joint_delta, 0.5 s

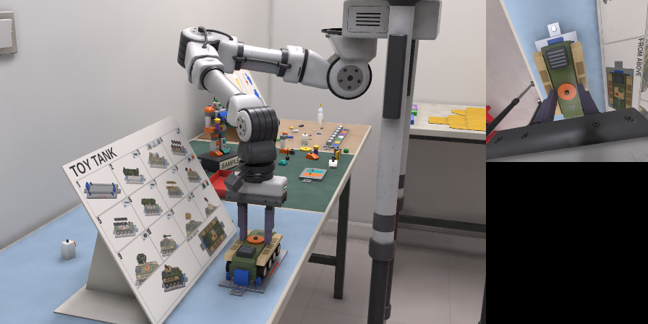R joints -18 101 -104 122 -88 72 46, 332 400 67, 0 0 -100, 100 4 0, 39. Torso joints 658. Base. Camera 5 1373 520, 33 -90 -28, -94 -34 1

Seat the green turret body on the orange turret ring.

R510515523506523512492502
